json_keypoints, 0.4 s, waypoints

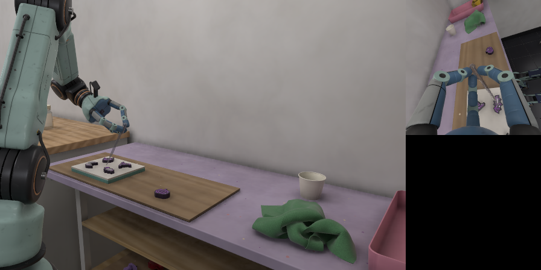R 311 126 170, 26 -85 -47, -68 19 -71, 9, tips 0 -12 145, 14 9 147, -8 3 145. Camera -215 -677 357, 72 65 -22, 67 -74 1
{"arm": {"points": [279.8, 227.5, 226.1, 320.4, 123.3, 180.3, 300.8, 128.8, 159.7], "thumb": [0.0, -11.8, 145.5], "index": [14.3, 8.8, 147.0], "middle": [-8.2, 3.0, 145.2]}}

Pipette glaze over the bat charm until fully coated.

{"arm": {"points": [279.9, 229.1, 226.2, 317.4, 125.7, 177.1, 303.9, 129.5, 162.9], "thumb": [0.0, -9.9, 145.3], "index": [8.4, 4.9, 144.1], "middle": [-4.2, 2.9, 143.3]}}
